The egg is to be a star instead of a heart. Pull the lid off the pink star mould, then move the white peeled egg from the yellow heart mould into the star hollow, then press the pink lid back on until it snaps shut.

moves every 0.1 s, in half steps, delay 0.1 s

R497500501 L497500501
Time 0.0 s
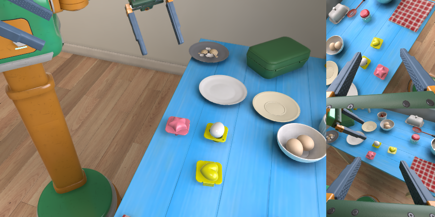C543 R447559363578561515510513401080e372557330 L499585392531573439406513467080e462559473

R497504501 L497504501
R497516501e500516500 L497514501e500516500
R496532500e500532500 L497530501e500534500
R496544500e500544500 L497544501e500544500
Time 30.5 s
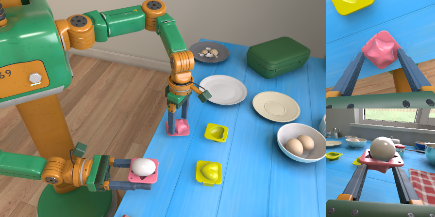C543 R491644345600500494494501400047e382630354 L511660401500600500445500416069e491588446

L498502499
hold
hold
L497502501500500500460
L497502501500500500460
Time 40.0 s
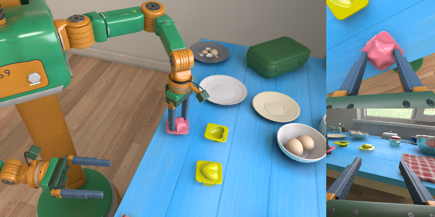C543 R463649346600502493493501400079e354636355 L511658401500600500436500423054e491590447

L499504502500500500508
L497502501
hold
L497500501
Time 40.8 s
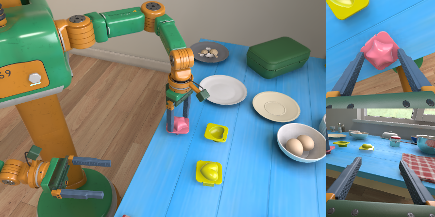C543 R463649346600502493493501400079e354636355 L511657401500600500436500423069e490590448

L476444518e486504520
L468436526e482508523
L465438529e484508524
L472454523
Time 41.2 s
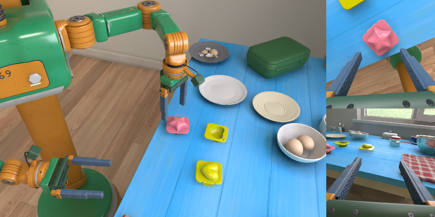C543 R463649346600502493493501400079e353636355 L506646405501600499436500423080e488591453

L482472514
L491488507
hold
hold
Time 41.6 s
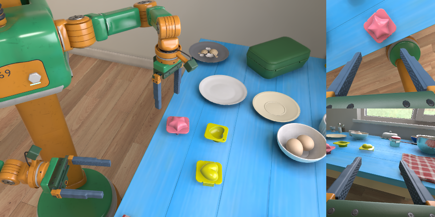C543 R463649346600502493493501400079e354636355 L503639408501600499436500423080e486591455

hold
hold
hold
hold
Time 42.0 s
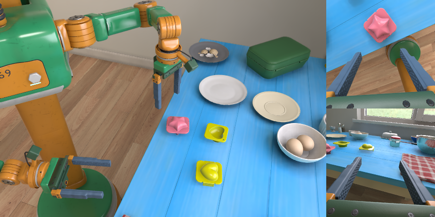C543 R463649346600502493493501400079e354636355 L502639408500600500436500423080e486591455

hold
hold
hold
hold
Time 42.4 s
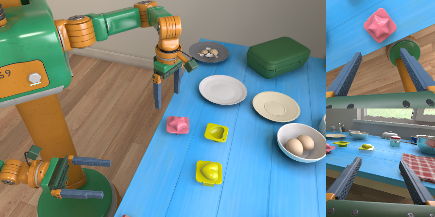C543 R463649346600502493493501400079e354636355 L502639408500600500436500423080e486591455

done
